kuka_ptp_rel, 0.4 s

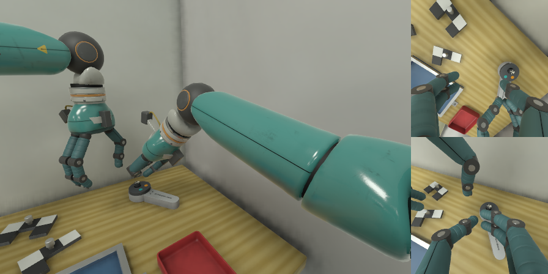R joints 63 -4 -27 56 43 -61 66, 570 194 889, 30 64 -71, 91 -42 0, 3, tips 0 -11 145, 12 9 146, -12 9 146. L joints 70 53 -55 79 -102 93 23, 531 265 908, 0 1 -100, 97 -26 -1, 72, tips 0 45 145, 12 -44 147, -12 -44 147. Torso joints 487. Base. Camera 200 7 1090, 95 8 -29, 8 -100 0

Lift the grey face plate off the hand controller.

R: PTP_REL {A1 -0.98, A2 0.41, A3 -0.37, A4 2.56, A5 -0.70, A6 -0.87, A7 1.11}
R: GRIP(2.8)
L: PTP_REL {A1 -0.23, A2 0.74, A3 0.23, A4 1.91, A5 0.07, A6 0.19, A7 1.13}
L: GRIP(72.2)
SET_base({forward 22.2, left 3.9, turn_left 0.00})
